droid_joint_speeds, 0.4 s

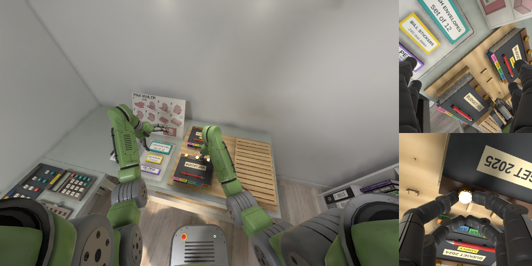R joints -19 2 30 78 130 132 54, 513 -58 117, 10 1 -99, -9 100 0, 15, tips 18 -15 147, 18 16 146, -18 6 143, -18 -8 143. L joints 15 3 48 71 144 143 -112, 570 240 235, 24 -28 -93, 59 -72 37, 126, tips 18 74 147, 18 -74 147, -18 -74 147, -18 74 147. Torso joints 798. Base. Camera 111 0 840, 63 -1 -77, -1 -100 0

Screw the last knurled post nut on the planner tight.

[-0.03, 0.14, -0.19, 0.06, -0.41, 0.32, 1.93, 1.00, 0.000, -0.003, 0.001, 0.000, 0.007, 0.004, 0.000, 0.006, 0.004, 0.000, -0.005, 0.000, 0.00, 0.00, 0.00, 0.00, 0.00, 0.00, 0.00, 0.00, 0.000, 0.000, 0.000, 0.000, 0.000, 0.000, 0.000, 0.000, 0.000, 0.000, 0.000, 0.000, 0.000, 0.000, 0.000, 0.000]
